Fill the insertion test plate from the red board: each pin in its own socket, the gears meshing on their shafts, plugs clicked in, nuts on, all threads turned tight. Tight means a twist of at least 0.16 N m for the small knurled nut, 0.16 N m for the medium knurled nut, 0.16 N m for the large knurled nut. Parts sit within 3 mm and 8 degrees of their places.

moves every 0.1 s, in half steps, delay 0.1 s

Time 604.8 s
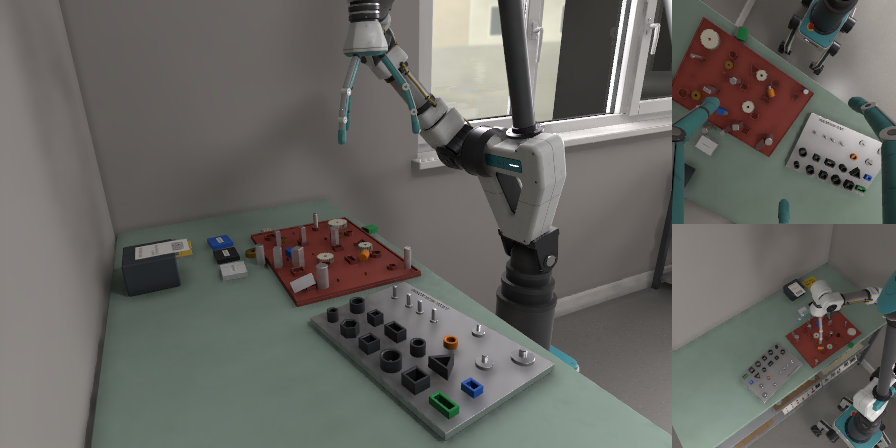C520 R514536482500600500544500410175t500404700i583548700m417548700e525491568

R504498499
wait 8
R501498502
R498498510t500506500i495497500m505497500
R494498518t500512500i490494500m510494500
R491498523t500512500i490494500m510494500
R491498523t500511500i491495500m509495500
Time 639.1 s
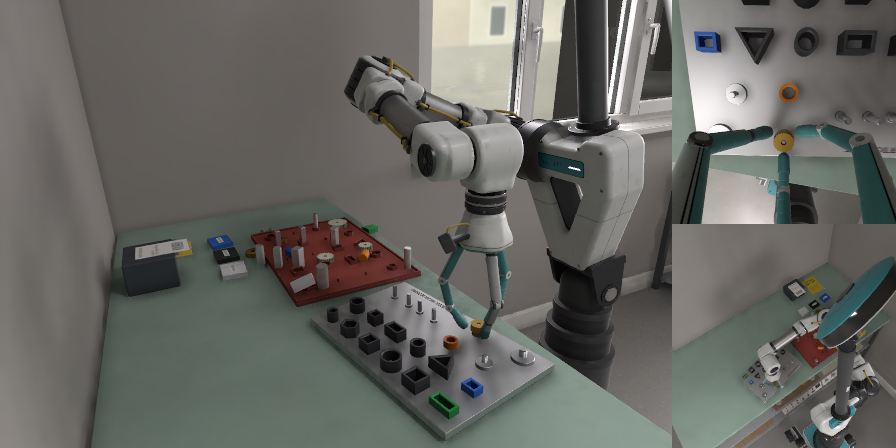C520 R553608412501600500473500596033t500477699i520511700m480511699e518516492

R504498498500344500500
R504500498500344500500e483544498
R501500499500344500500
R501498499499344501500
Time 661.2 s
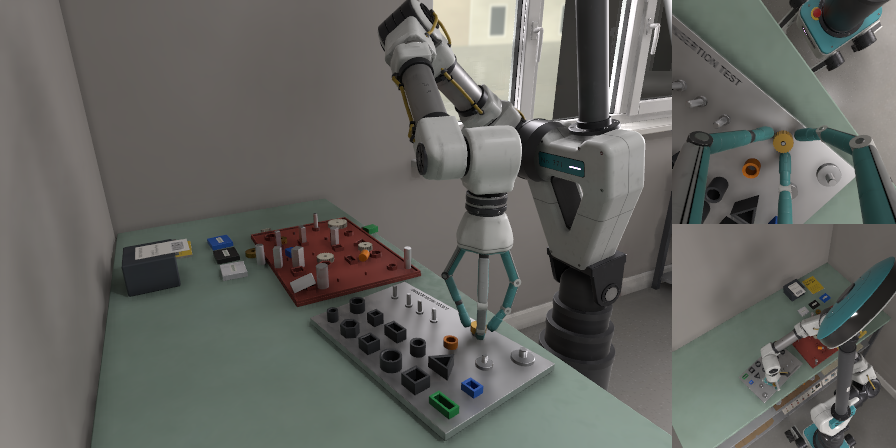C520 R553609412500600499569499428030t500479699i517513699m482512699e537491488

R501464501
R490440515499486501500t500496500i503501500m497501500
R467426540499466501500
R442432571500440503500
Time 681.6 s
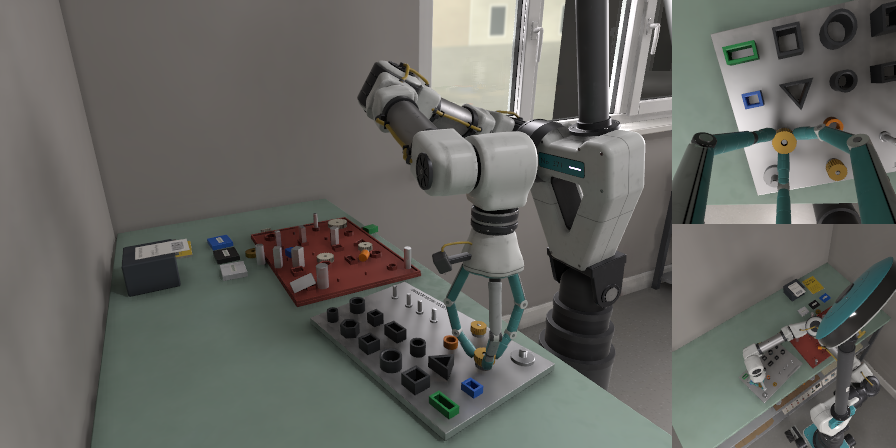C520 R549607391500600500525500597024t500482699i516510699m484509699e525517476

R501498501501654499500
R501498501500654500500
R501498501500654500500
R503498503500656500500
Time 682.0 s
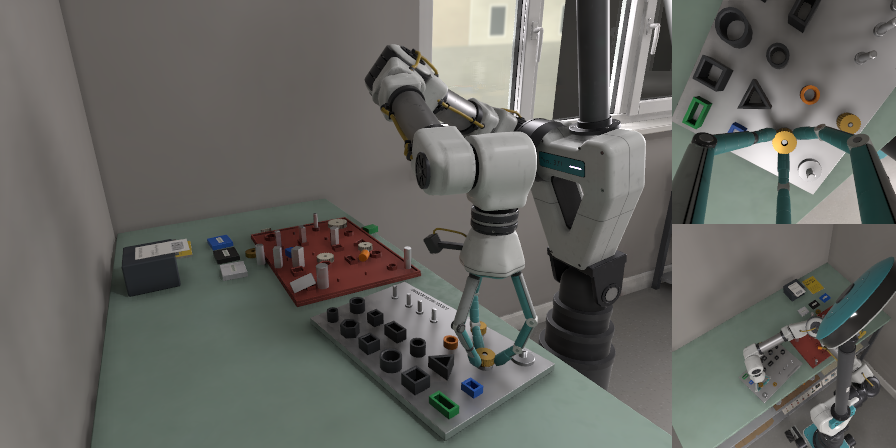C520 R549607391500600500588500547024t500482699i516510699m484509699e529510475

R503498503500656500500e535456494
R503498503501656499500t500509498i487493496m513494496
R503498503501656499500t500510497i486492495m514494495
R503498500501656499500
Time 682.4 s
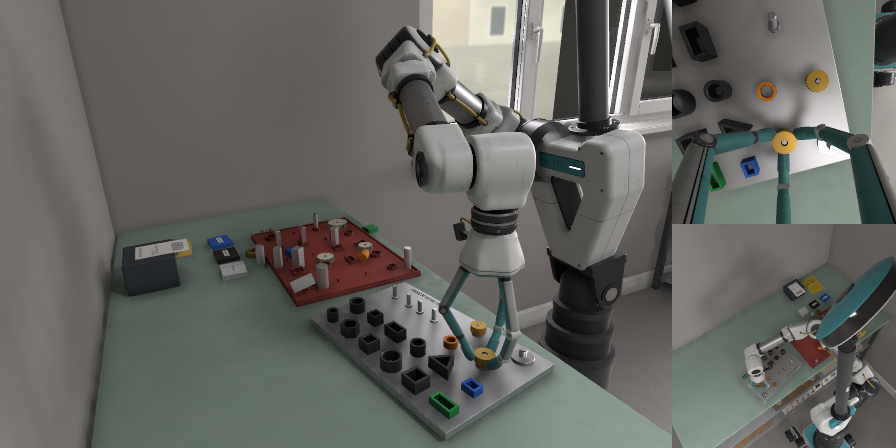C520 R549608392500600500594500467024t500482699i516510699m484509699e534503474

R503498500500648500500t500508498i489495497m511495497
R503498500500608500500t500502499i496498499m504498499
R503498500500564500500t500499500i500501500m499500500
Rt500499500i501501500m499500500
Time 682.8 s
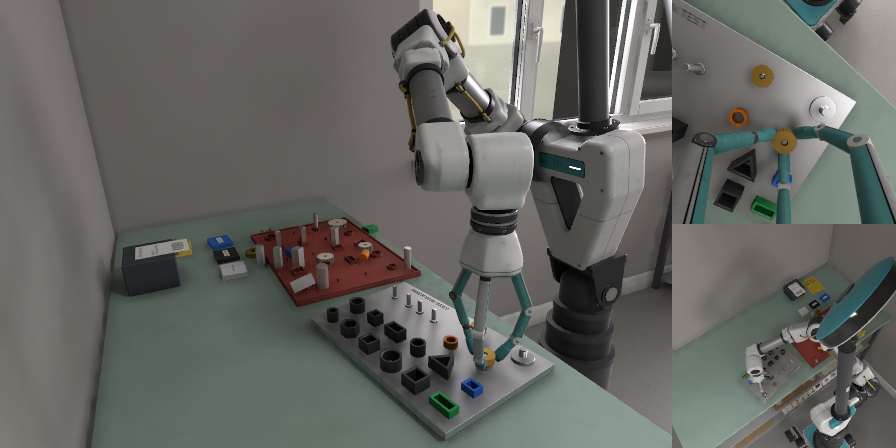C520 R549607392500600500549500413025t500481699i517510700m483509699e541497473

Rt500498500i501501500m498501500
Rt500498500i502501500m498501500
Rt500495500i504502500m496502500
hold
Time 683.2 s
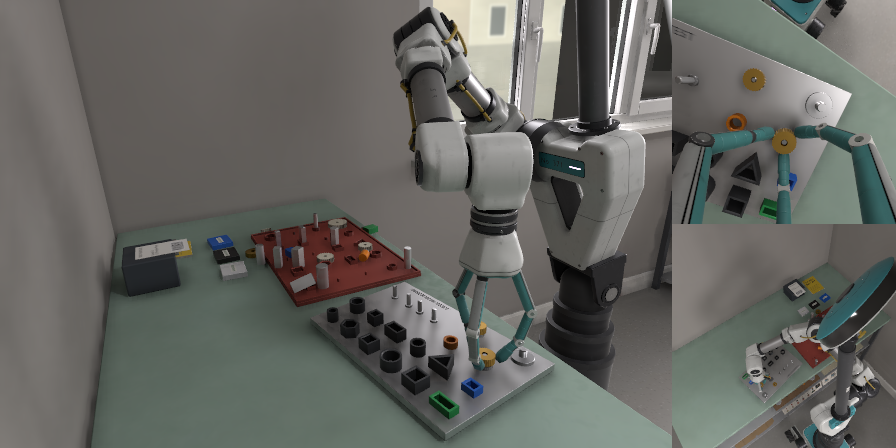C520 R549608392500600500542500409031t500479699i519511700m481511700e542496473

hold
Rt500499500m499501500
R503498500500492500500
R503498500500454500500
R503498500500408500500
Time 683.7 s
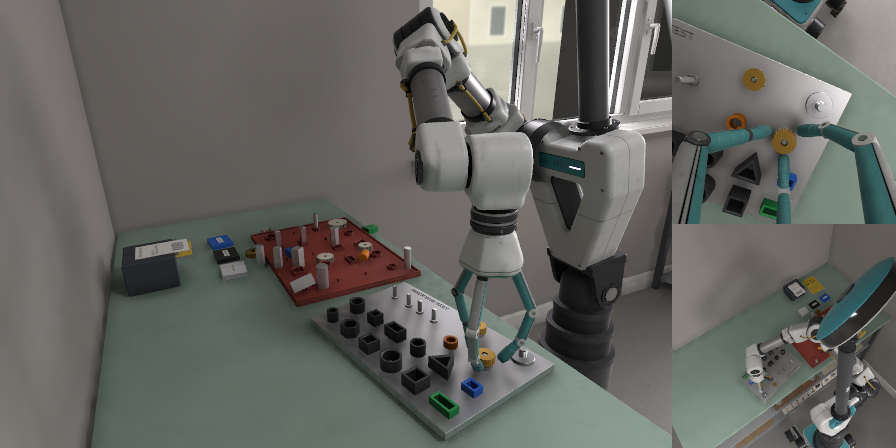C520 R549608392500600500543500410038t500475699i522513700m478513700e542496473

R501498501500372500500e459540507
R501498501500354500500
R501498501499348501500
R501498499499346501500
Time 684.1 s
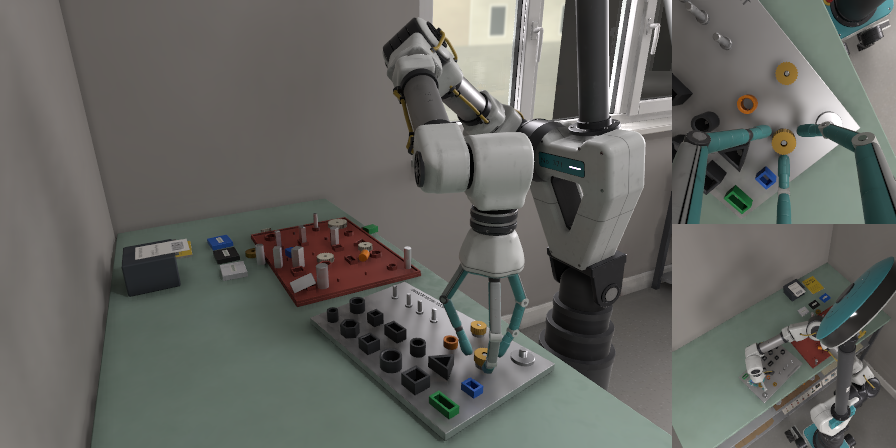C520 R549607392501600500584500446038t500475699i522513700m478513700e537501474

R501498499499346501500
R501498499500346500500
R503498500500344500500e469544505
R503500500500344500500
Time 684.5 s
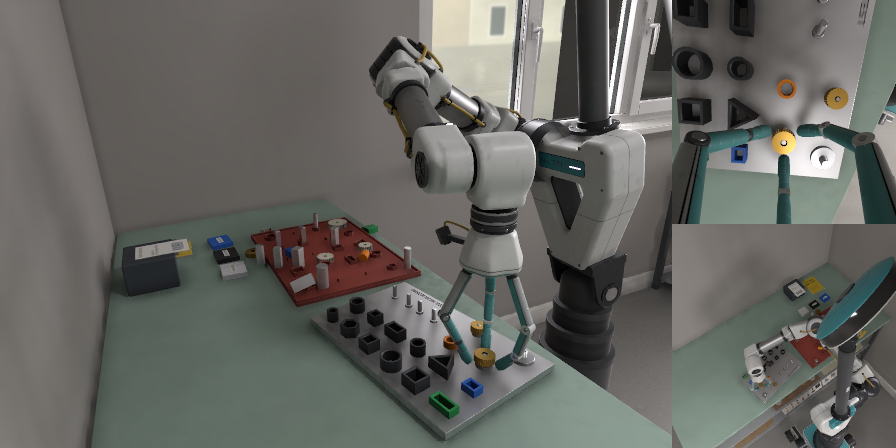C520 R549607392500600500597500525038t500475699i522513700m478513700e530508475

R500498500499344501500
R503498500499344501500
R500498500499346501500
R501500499500344500500
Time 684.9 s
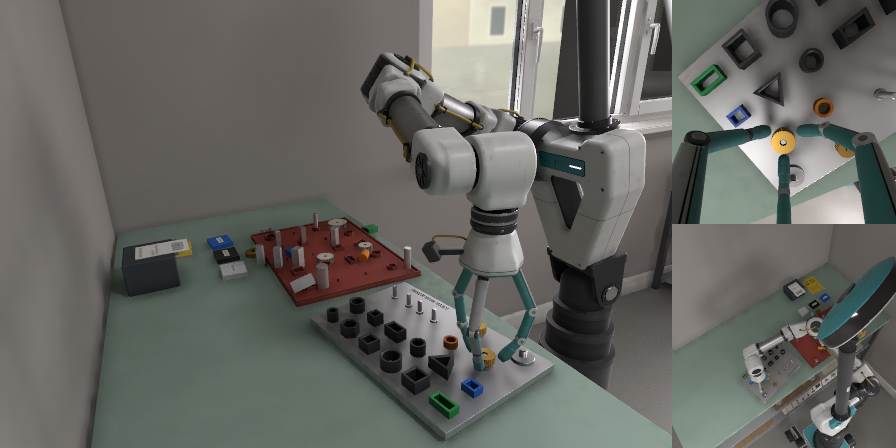C520 R549607392500600500546500589038t500475699i522513700m478513700e526514476

R501500499500344500500
R501498499500344500500e484536499
R503498500499344501500
R503498500499344501500
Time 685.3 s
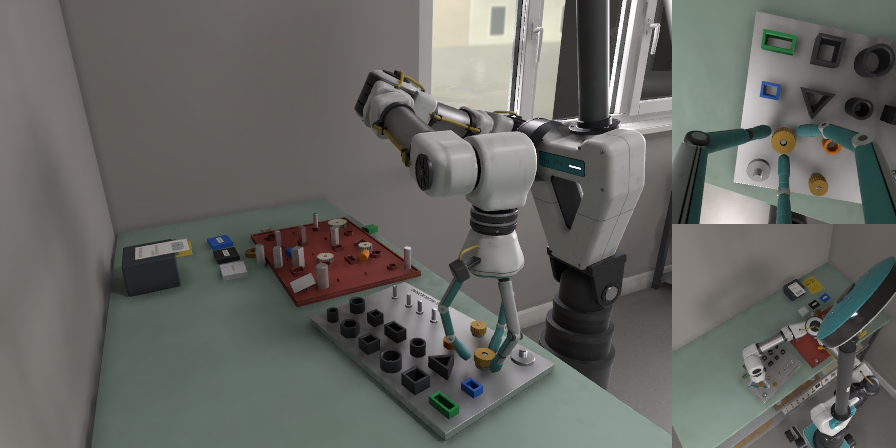C520 R549607392500600500466500594038t500475699i522513700m478513700e523521476

R503498500500344500500
R503498500500346500500
R501498499500346500500e490532499
R503498500500344500500
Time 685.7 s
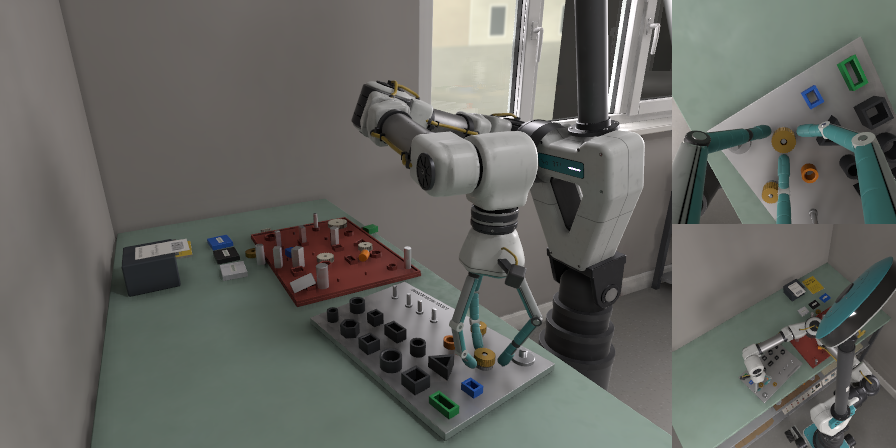C520 R549607392500600500407500538038t500475699i522513700m478513700e521526476

R503498500500344500500
R503500500500344500500
R501500499500344500500
R501498499500344500500t500502500i497498500m503498500e494522500
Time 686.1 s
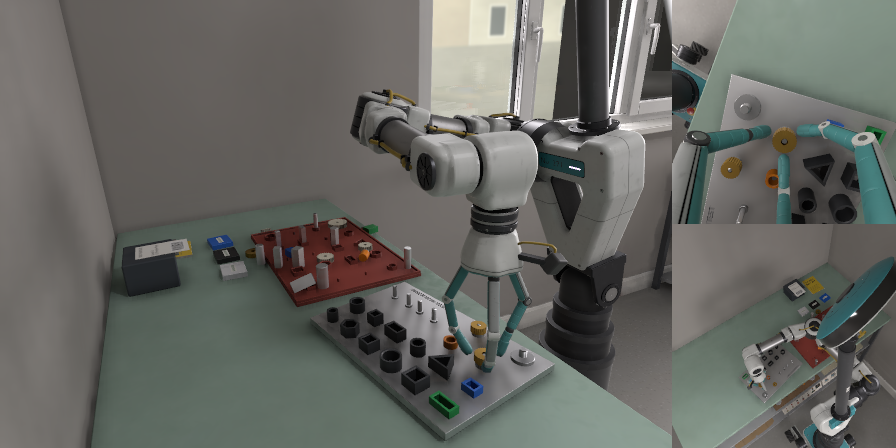C520 R549607392500600500414500448038t500475699i522513700m478513700e519532476

R503498500500344500500t500504500i495497500m505497500
R503498500500352500500t500504500
R503498500500390500500t500504500i495497500m505497500
Rt500504501i499499500m505497500
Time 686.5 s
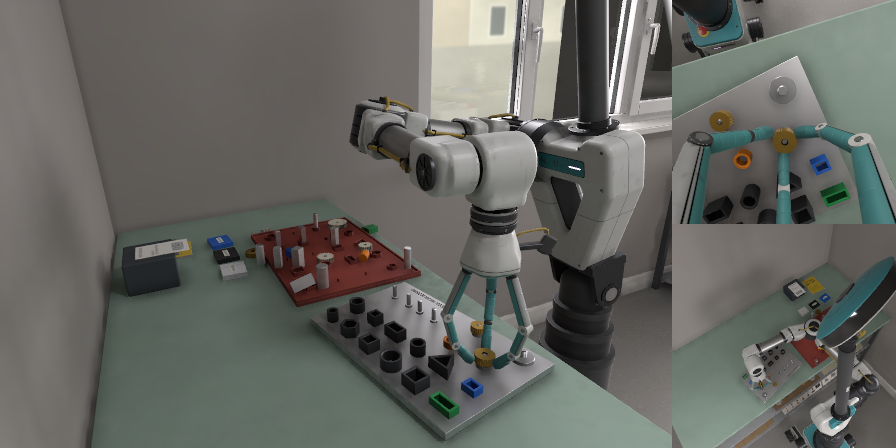C520 R549607392500600500470500405030t500479699i518511700m482510700e519534476

R503498500500472500500t500504500m501500499
Rt500501500m500501499
Rt500504498i492495497m508497497
Rt500508497i487492495m514493496
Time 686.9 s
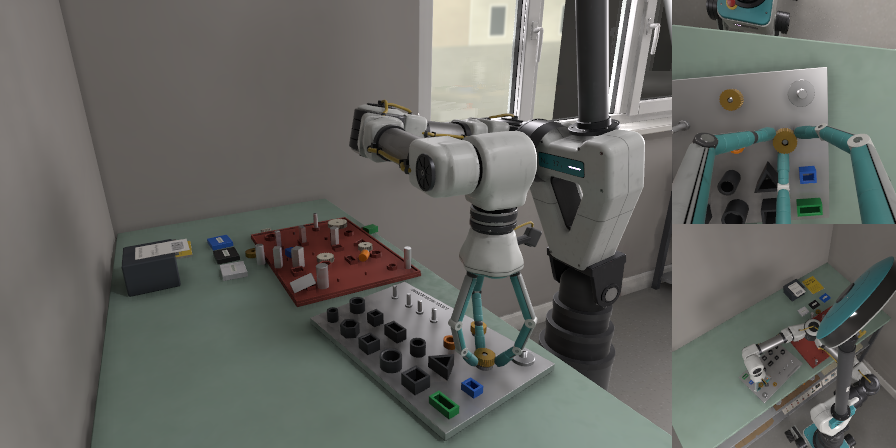C520 R549607392500600500498500400027t500482700i518511700m482510700e519535476

R501498499500508500500i488493496
R503498500500546500500
R503498500500590500500
R503498500501628501500m511493496
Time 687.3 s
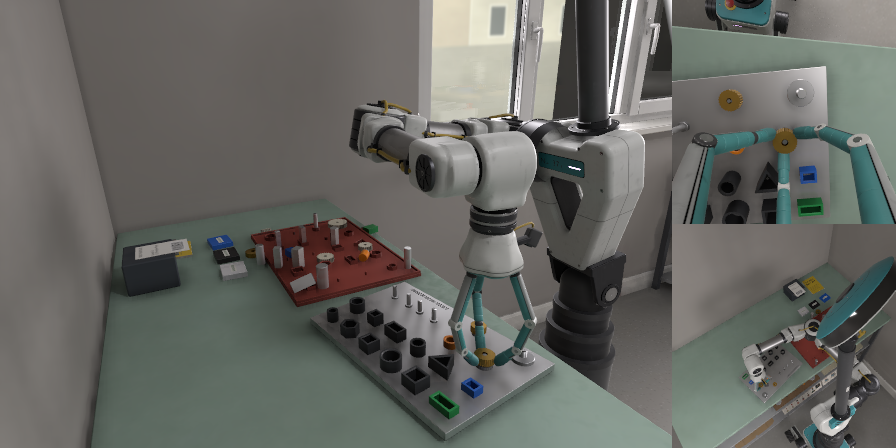C520 R549607392501600500493500400024t500482699i517510700m484509699e519535476

R503498500501646501500i487495496m511493497e506478500
R503498500501652501500
R501498499500654500500
R501498499500656500500
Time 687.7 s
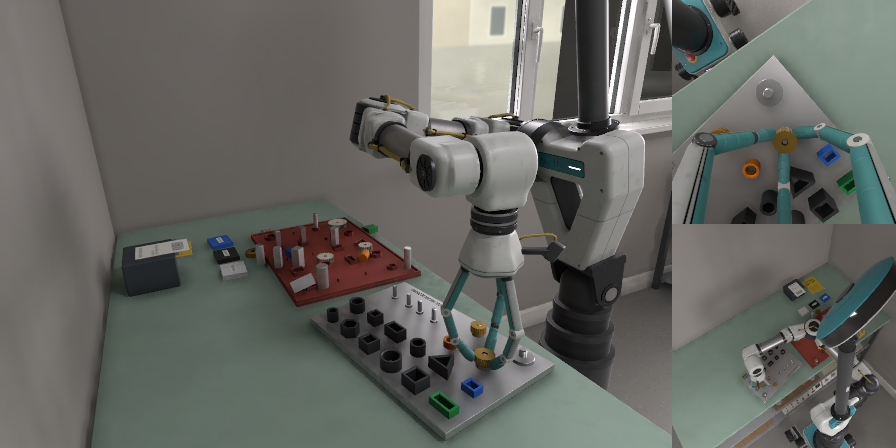C520 R549607392500600500429500429024t500482699i517509700m484509700e520532476

R501498499500656500500e506476503
R501498499500656500500i487496496m510493496
R501498499500656500500
R501498501500656500500t500510497i485496495m513492495
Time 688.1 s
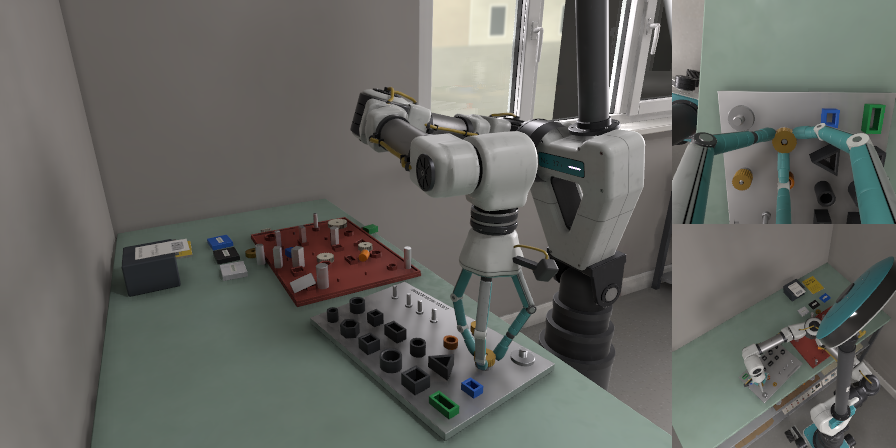C520 R549607392500600500401500514024t500482699i516509699m484508700e521527476

R500500500501656501500i486495496e511470499
R501498501501656501500i486495496m514492495
R501498501501656501500t500511497i484494495m515492495
R501498501500656500500
